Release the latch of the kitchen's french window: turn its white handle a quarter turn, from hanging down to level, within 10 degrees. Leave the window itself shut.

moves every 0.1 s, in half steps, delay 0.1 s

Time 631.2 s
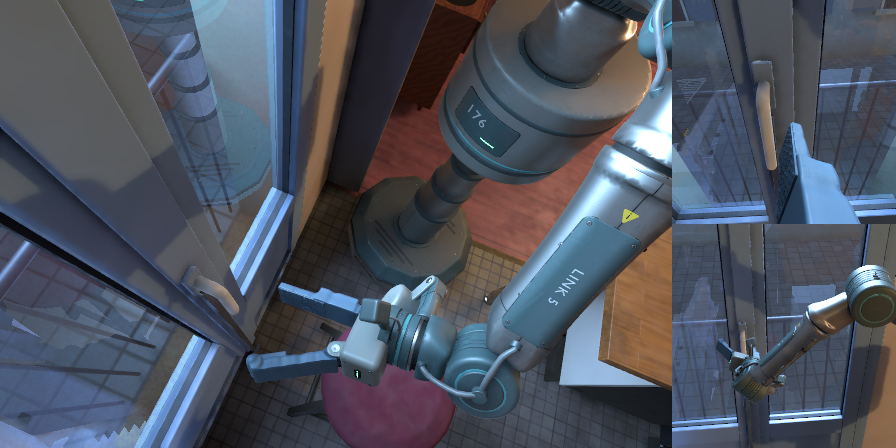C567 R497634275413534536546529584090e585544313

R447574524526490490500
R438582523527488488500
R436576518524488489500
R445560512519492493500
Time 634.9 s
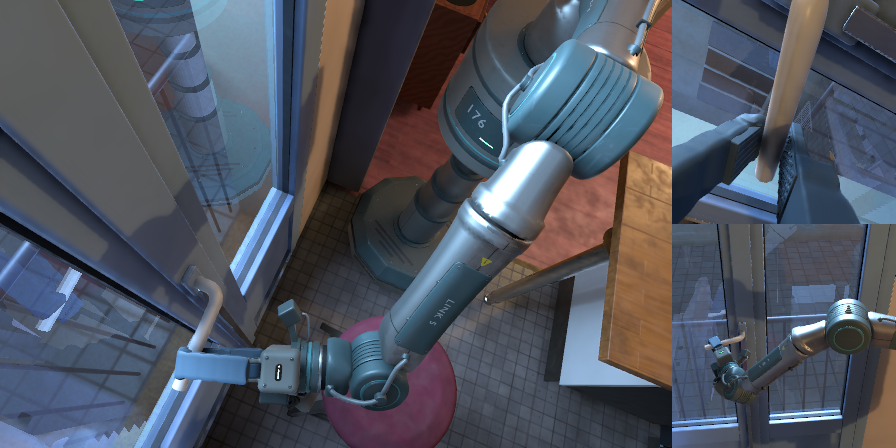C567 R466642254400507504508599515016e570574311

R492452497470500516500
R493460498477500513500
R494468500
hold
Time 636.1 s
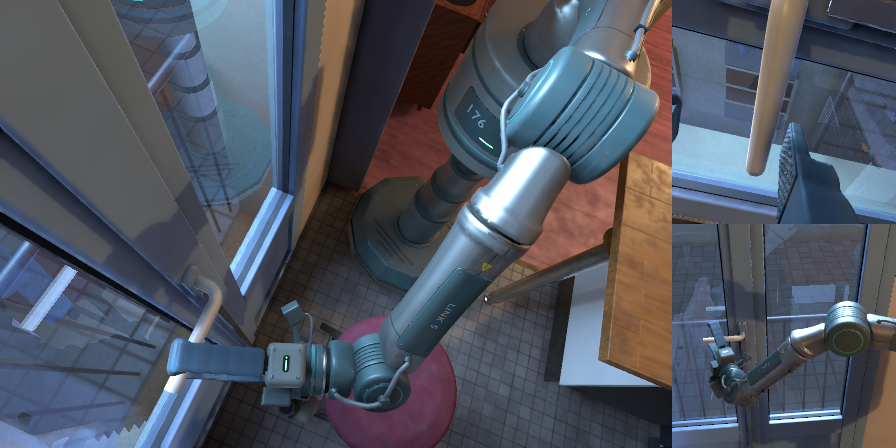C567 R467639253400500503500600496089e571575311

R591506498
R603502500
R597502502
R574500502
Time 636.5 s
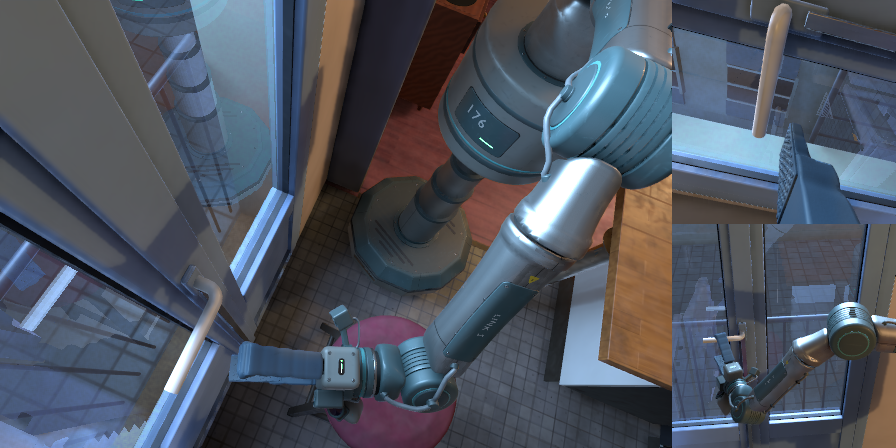C567 R485641252400499503499600496090e578570307

R548498501
R521498505
R508498503
hold
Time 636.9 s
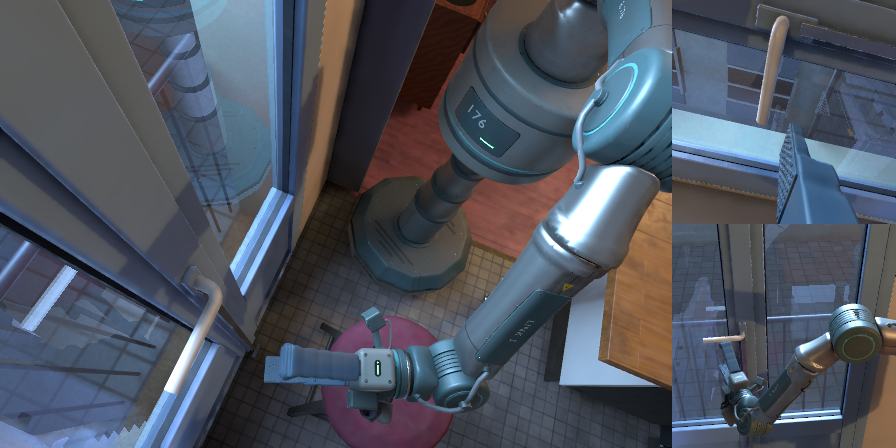C567 R494641252400499503499600496090e584567305

hold
hold
hold
hold
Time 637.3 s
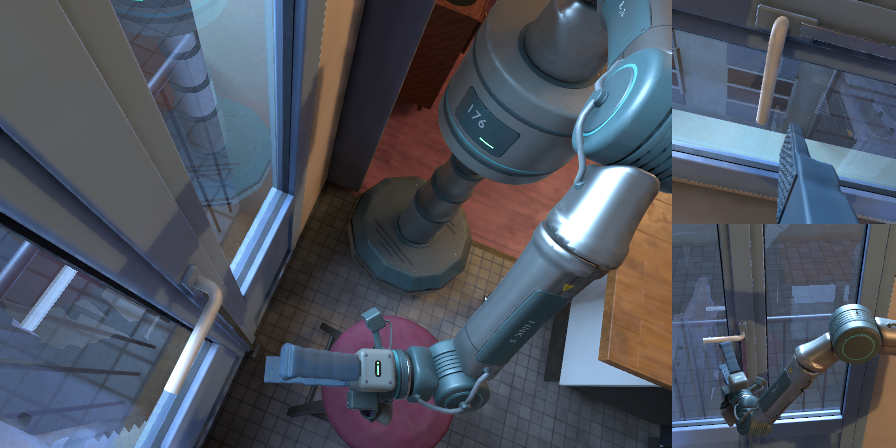C567 R494641252400499503499600496090e584567305

hold
hold
hold
hold
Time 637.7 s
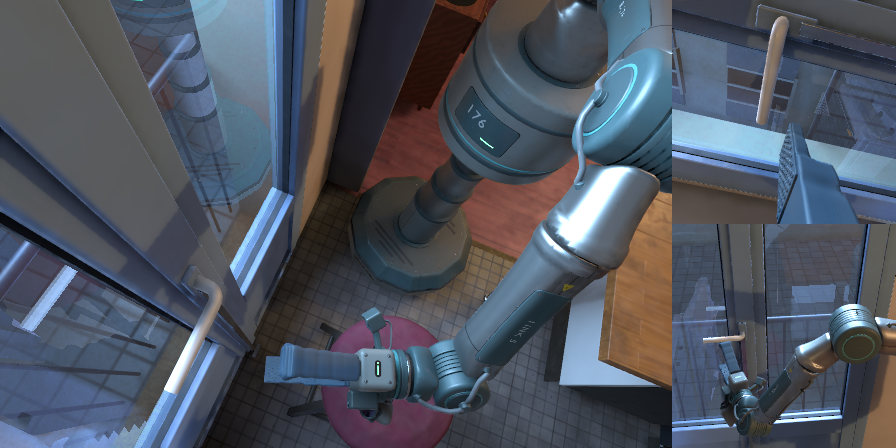C567 R494641252400499503499600496090e584567305

done
